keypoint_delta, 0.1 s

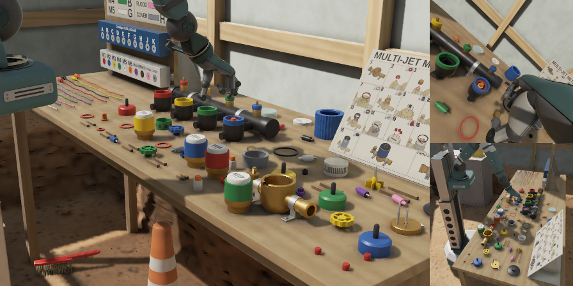R 14 369 1441, 0 100 1, 88 -1 48, 30, tips 16 16 107, 16 78 107, 6 43 74. Base. Camera 504, 0 32 95, 100 -1 0

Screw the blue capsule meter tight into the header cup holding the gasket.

R474515443493499501504500498t500500500i500500500m500500500
